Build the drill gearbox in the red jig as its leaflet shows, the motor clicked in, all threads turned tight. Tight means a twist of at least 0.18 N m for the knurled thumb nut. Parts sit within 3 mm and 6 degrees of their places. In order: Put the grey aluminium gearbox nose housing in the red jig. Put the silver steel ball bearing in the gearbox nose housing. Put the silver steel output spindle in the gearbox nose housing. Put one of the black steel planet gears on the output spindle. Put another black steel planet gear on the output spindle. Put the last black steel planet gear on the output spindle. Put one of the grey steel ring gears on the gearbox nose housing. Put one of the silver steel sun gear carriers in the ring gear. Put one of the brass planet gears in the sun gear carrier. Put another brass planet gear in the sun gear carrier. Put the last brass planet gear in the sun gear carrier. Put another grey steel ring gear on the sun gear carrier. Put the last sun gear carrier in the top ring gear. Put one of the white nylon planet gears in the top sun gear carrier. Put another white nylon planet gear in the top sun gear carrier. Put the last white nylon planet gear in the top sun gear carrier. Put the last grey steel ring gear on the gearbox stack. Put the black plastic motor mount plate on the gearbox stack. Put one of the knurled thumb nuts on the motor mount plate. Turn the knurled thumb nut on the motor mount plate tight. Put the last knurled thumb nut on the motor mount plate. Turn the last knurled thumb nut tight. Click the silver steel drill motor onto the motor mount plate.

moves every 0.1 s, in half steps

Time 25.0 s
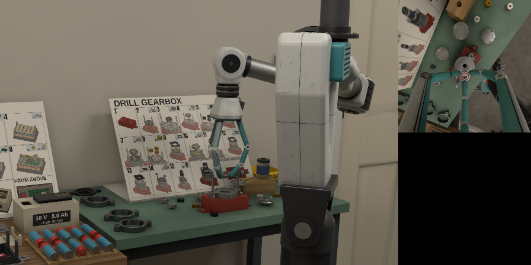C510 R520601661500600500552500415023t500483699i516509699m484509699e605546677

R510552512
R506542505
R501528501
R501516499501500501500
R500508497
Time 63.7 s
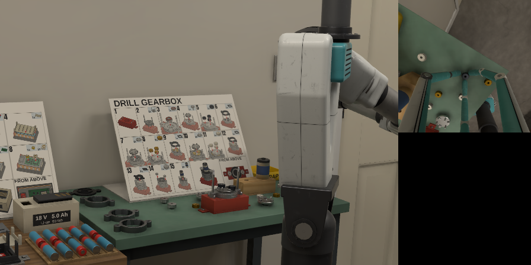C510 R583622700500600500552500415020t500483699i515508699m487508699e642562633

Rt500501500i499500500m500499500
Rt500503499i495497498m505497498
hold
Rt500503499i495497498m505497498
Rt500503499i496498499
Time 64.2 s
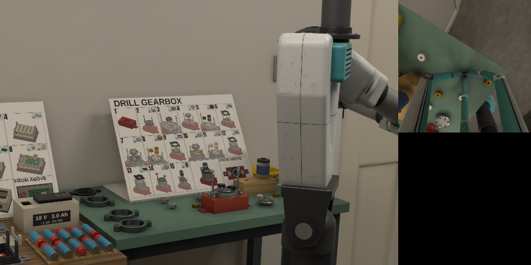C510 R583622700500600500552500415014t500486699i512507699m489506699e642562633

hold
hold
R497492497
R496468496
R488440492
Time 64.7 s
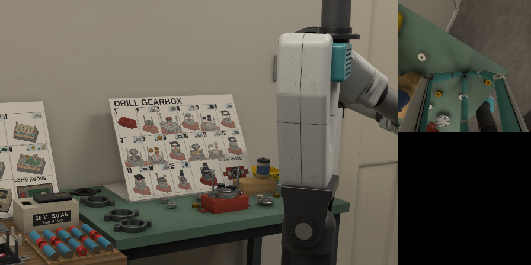C510 R583621700500600500552500415014t500486699i512507699m489506699e642561633

R471414481
R451402468
R429408453e476492546
R413420444e468496555
R401436436
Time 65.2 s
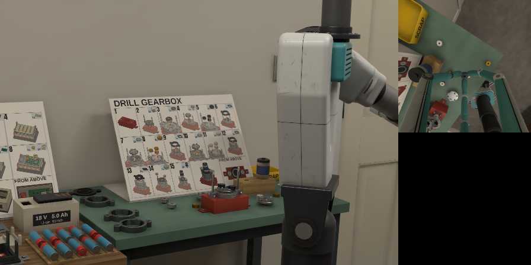C510 R572603693500600501552501415014t500486699i512507699m489506699e639558641

R394448432
R390460431e462464574
R390468431e458454578
R390474428e449454581
R388478427
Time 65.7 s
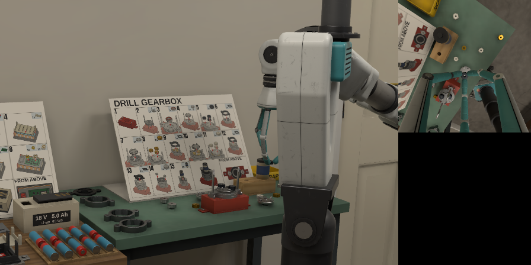C510 R549594679500600501552500415014t500486699i512507699m489506699e630552657

R387480425
R388484427
R390488428
R398494433
R421506446
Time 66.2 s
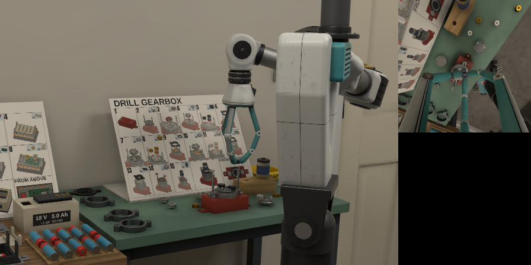C510 R525591664501600501552500415014t500486699i512507699m489506699e610540676

R448516465
R475518480
R491514492
R498508496
hold
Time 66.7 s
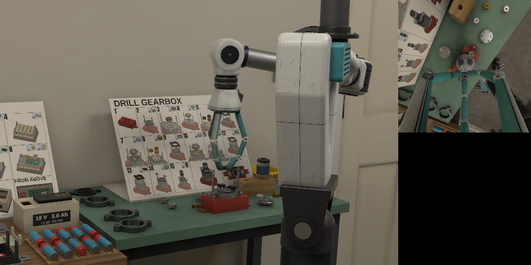C510 R518595660500600500552500415014t500486699i512507699m489506699e603534681

hold
hold
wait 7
R504498496
Ri495499498m503498499
hold
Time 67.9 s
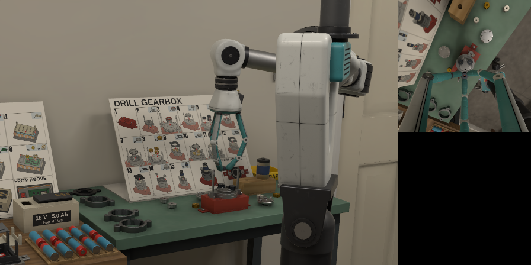C510 R519595659500600500552500415014t500486699i512507699m489506699e604535680

hold
hold
R503520494
R502540491m504498499
R502552491i497497500
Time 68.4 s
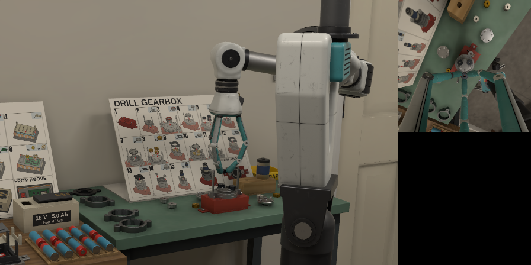C510 R519598659500600500552500415014t500486699i511507698m489506699e604535680

R501546493
R501534496
R501522496
R500514497i495498498
R500510497
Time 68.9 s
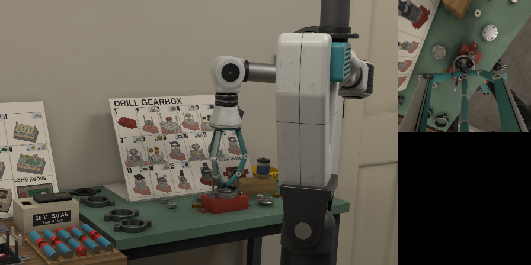C510 R519606658500600500552500415014t500486699i512507699m489506699e605536680

R501508499
R501506499
hold
R501500499
hold
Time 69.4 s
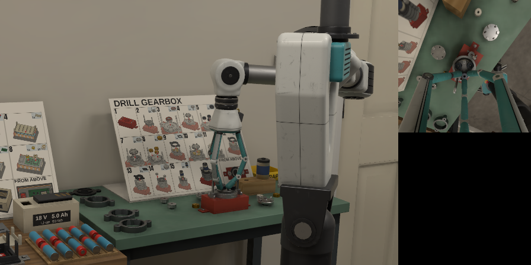C510 R519608659500600500552500415014t500486699i511507699m489506699e605536679

hold
hold
R500496497t500501500i498499499m502499499
R500494497t500499500i500499500m501500500
Ri501500500m499500500
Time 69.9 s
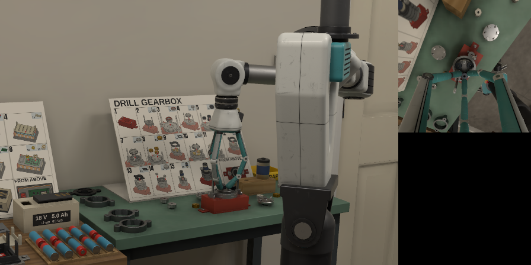C510 R519607659500600500552500415015t500485699i512507699m488506699e605536679

Rt500498500i501501500m498501500
R500494497t500498500i502502500m498501500
R500490497t500497500i503502500m497502500
R498466496t500491500i508505500m492505500
R491442492t500486500i512507500m487508500
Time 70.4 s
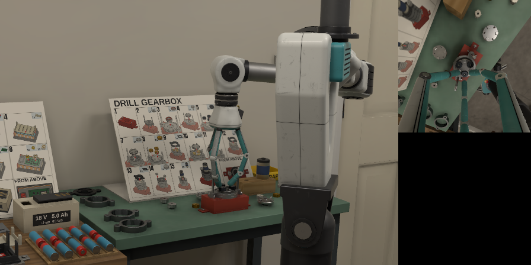C510 R519604659500600500552500415030t500478699i518511699m482510699e605536680

R464426483t500483500i515509500m485510500
R431428472500498500500t500482500i516509500m484510500
R401454460500496500500t500485500i514508500m487508500
R385484454t500492501
R381512449500496500500m496502500
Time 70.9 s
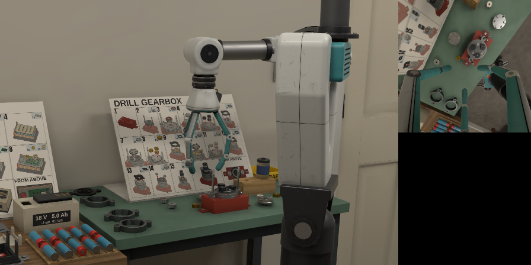C510 R502594652500600500554500416077t500455699i539522699m462522699e585517688

R381526449
R381534449499496501500e337396488
R379538451e338410472
R379538451500496503500e334420456
R381540452500496503500e341430443
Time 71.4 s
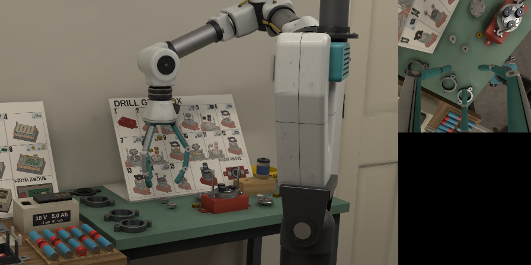C510 R475602642501600500556500417077t500455700i539523699m461522699e546492685

R383540452500496503500e353460441
R391540456
R418540465
R450536478500498503500
R478528488
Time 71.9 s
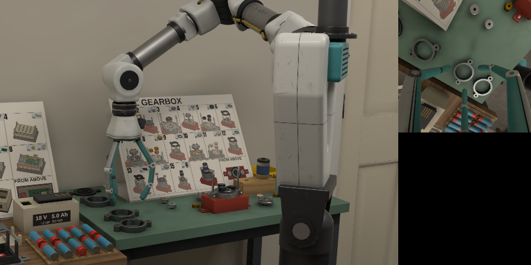C510 R456611635501600501557500418077t500455700i539523699m461522699e520488673

R494518495
hold
R501502499499500501500
hold
hold
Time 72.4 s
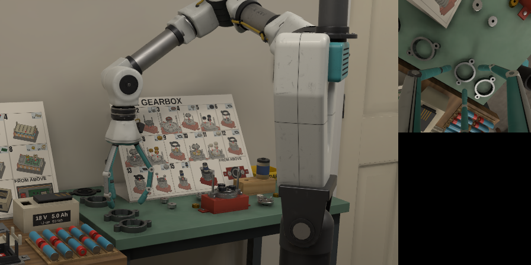C510 R456613635500600500558500418077t500455700i539523699m461522699e519490673

hold
R501516496
R501534496500498500500
R501542496
R501536496
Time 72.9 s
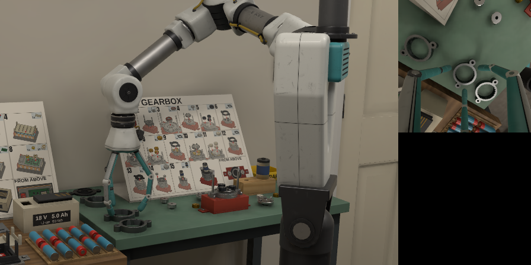C510 R456618634500600500558500419077t500455700i539523699m461522699e517492673

R501524496
R503514497
R501506499
hold
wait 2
Rt500503500i498498500m502499500
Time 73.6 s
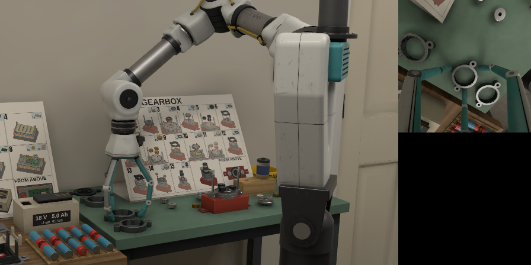C510 R456621634500600500558500419077t500455700i539523699m461522699e515493672

Rt500509500i493496500m507496500
Rt500503499i497498500m503498500
Rt500510498i486492498m514492498
Rt500504500i497499500m503499500
Rt500500501i499500500m501500500
Rt500509499i488493498m513493498
Rt500519495i475485493m525485493
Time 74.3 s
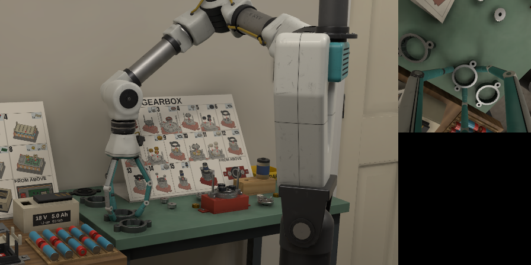C510 R456621634500600500558500419062t500463700i532519699m468519699e515493672

Rt500526493i468481490m532481490
hold
R501490499t500524494
R506468500t500523494
R513438501e536478514
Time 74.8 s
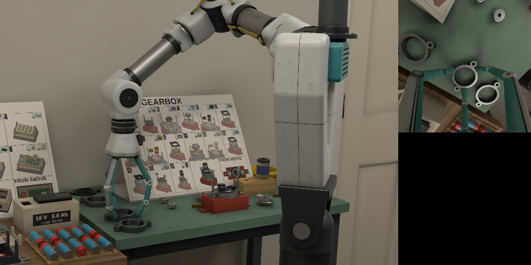C510 R456620635500600500558500419059t500465699i531519699m469518699e516493673

R536414509500502500500e566468526
R562402519
R587408529500504500500
R603418536
R613434539501504499500
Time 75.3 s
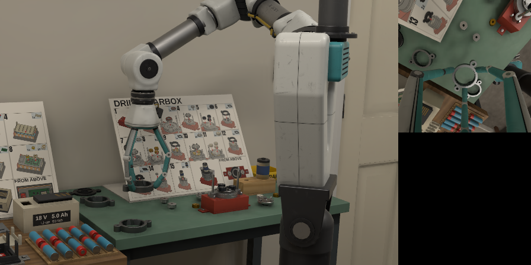C510 R469602640499600500557500418059t500465698i531519699m469518699e536485680

R618444541e657526542
R620454541500504497500
R620460541
R610466537500504497500
R596472532i469479490m532482490
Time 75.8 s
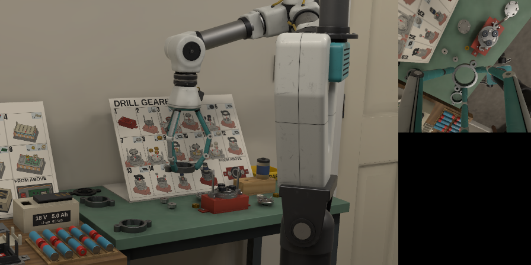C510 R494592649499600499555500416059t500465698i531519699m469518699e572497687

R586476528501502499500
R583476525e605720483
R585478526501502499500e588714464
R583482528e575658455
R570492524501504496500e565600459
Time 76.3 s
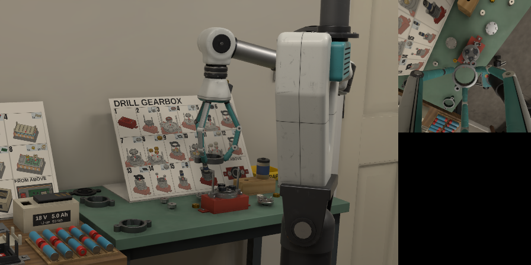C510 R512588655498600499554500416059t500465698i532518699m470518699e594537684

R552500518e550550470
R527506509e535516483
R511506502e521502492
Re511498497
hold
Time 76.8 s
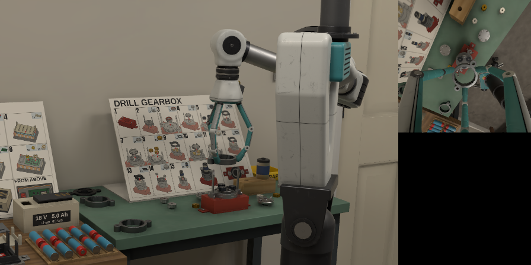C510 R519589658500600499553499415059t500465698i532518699m470518699e601542680

hold
hold
hold
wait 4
R508502512e519512488
R512508525501498501500e530514482
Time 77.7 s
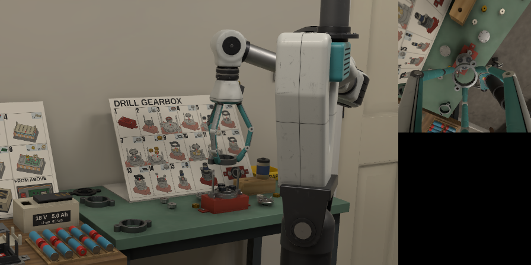C510 R519589659500600500553500415059t500465698i532518699m470518699e601542680

R514514529e533510482
R511516521e528508485
R505514510e519498491
R501510501e514494494
R503508497t500523495i468481490m530481490
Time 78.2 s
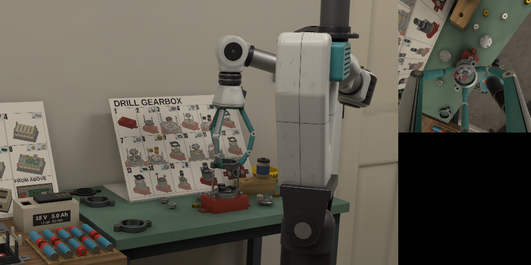C510 R521593663500600500554500416059t500465698i532518699m470518699e606541678

R501506496
R500506497
R500506497
hold
hold
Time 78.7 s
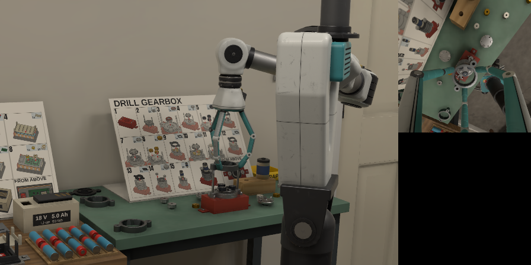C510 R521594663499600500554500416059t500464698i531519699m469518699e606541678

hold
R500480494
R497462489m531483490
R491458478501502499500
R485466469
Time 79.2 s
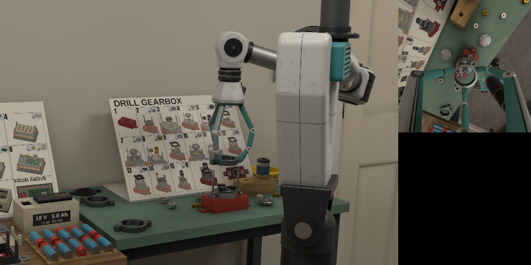C510 R520590661500600500553500415059t500465698i532519699m470518699e604540679

R486482471
R491494481500502500500
R497500489
hold
hold
hold
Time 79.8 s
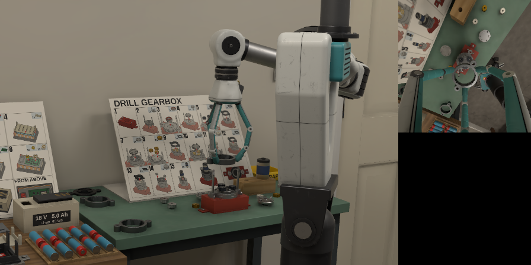C510 R518589658500600500552500415059t500465698i532519699m470518699e601536681

hold
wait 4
R509502511500498500500
R516506523500496500500i468480489m531482490
R517514526
R512516519
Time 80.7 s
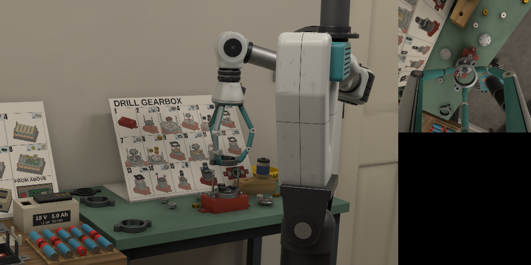C510 R520591662500600500554500416059t500465698i532518699m470518699e604540679

R506514508
R504512501
R501508499
R500506497
R500506497
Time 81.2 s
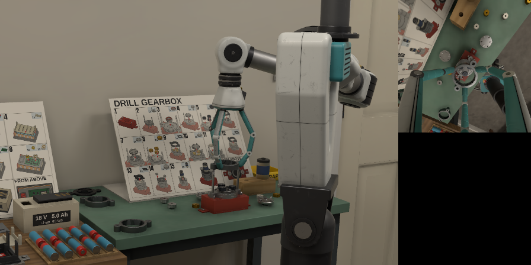C510 R521594663500600500554500416059t500465698i532518699m470518699e606541678

R501506496
R501504496
hold
hold
hold
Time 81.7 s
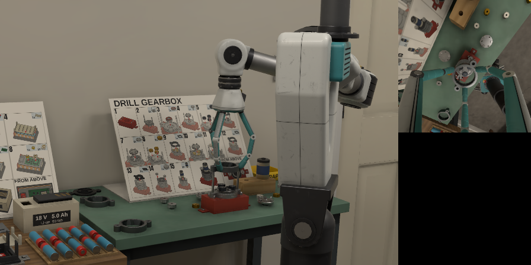C510 R521595663500600500554500416059t500465698i532518699m470518699e606542678

R501514499
R501532499e514506491
R501546499
R501548496
R501556499i469482491m530482491
